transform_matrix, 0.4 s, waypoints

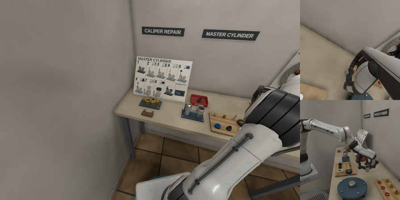R 408 -617 64, 3 -2 -100, 81 -59 4, 11, tips 24 43 154, 25 88 156, 9 62 91, -14 58 81, -30 58 74. Camera 24 138 561, 75 -14 -65, -18 -98 0
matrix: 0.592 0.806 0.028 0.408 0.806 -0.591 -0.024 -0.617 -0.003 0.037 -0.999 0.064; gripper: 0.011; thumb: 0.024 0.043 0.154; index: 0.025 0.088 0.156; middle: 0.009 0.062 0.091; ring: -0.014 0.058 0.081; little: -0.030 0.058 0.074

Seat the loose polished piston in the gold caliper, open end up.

matrix: 0.675 0.736 0.045 0.435 0.738 -0.675 -0.024 -0.573 0.013 0.050 -0.999 0.123; gripper: 0.000; thumb: 0.025 0.051 0.152; index: 0.026 0.080 0.153; middle: 0.009 0.064 0.089; ring: -0.015 0.059 0.081; little: -0.031 0.059 0.073
